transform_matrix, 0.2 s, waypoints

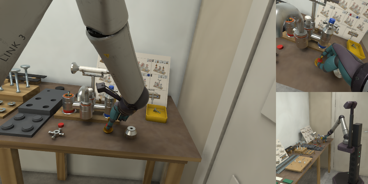R 553 -53 39, -6 36 -93, 97 25 4, 8, tips 15 30 124, 16 62 126, 6 45 63, -10 43 56, -22 42 51. Base. Camera 35 -284 407, 90 23 -36, 29 -95 12
matrix: -0.250 0.966 -0.058 0.553 0.898 0.254 0.360 -0.053 0.363 0.038 -0.931 0.039; gripper: 0.008; thumb: 0.015 0.030 0.124; index: 0.016 0.062 0.126; middle: 0.006 0.045 0.063; ring: -0.010 0.043 0.056; little: -0.022 0.042 0.051
base: 0.000 0.000 0.000

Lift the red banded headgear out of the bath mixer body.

matrix: -0.250 0.966 -0.059 0.553 0.898 0.254 0.360 -0.053 0.363 0.037 -0.931 0.038; gripper: 0.015; thumb: 0.015 0.024 0.124; index: 0.016 0.068 0.126; middle: 0.006 0.045 0.064; ring: -0.010 0.043 0.057
